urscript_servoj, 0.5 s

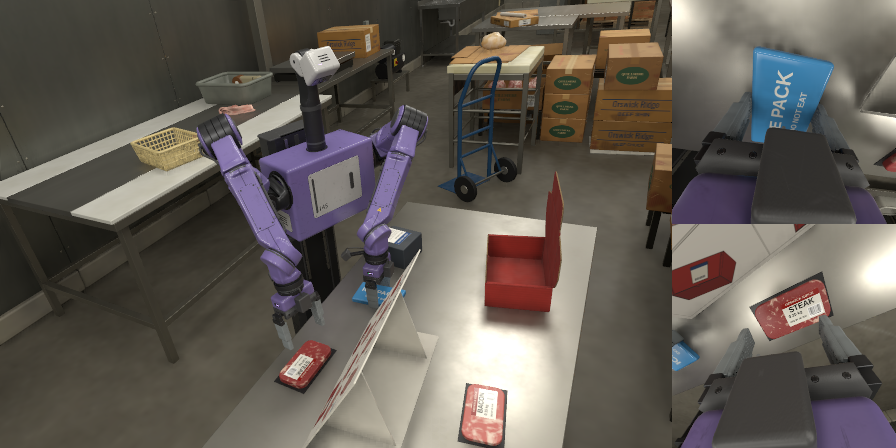R joints 164 21 -15 119 -10 -38 -2, 445 -375 102, 15 2 -99, 12 -99 0, 94. L joints 128 -13 47 97 -29 -52 114, 388 -79 15, 0 0 -100, 43 -90 0, 85. Torso joints 676. Base. Camera 1238 -783 883, -72 49 -49, 62 78 -12
servoj([2.8580, 0.3579, -0.2543, 2.0833, -0.1817, -0.6634, -0.0393]) # right
rq_move(0) # right
servoj([2.2299, -0.2307, 0.8241, 1.6920, -0.5116, -0.9120, 1.9852]) # left
rq_move(25) # left
set_torso([0.676])
set_base([0.000, 0.000, 0.0000])

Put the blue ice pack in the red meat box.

servoj([2.8598, 0.3566, -0.2544, 2.0842, -0.1813, -0.6642, -0.0386]) # right
servoj([2.3499, -0.1335, 0.9201, 1.7177, -0.3972, -1.0795, 2.0006]) # left
rq_move(37) # left
set_base([0.000, 0.000, -0.0002])
